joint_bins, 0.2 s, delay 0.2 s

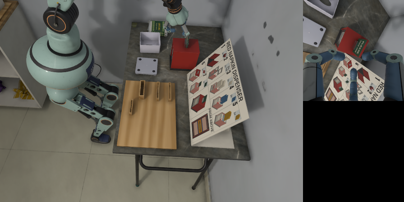R joints 5 9 107 30 42 -26, 497 33 251, 30 29 -91, 95 -3 30, 45, tips 0 -31 132, 27 16 133, -26 16 132. Torso joints 207. Base. Camera 373 -838 901, 1 57 -82, 100 5 4

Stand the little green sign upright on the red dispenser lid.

122 110 151 98 100 153 81 128 128 128 128 128 128 128 128 128 128 128 128 128
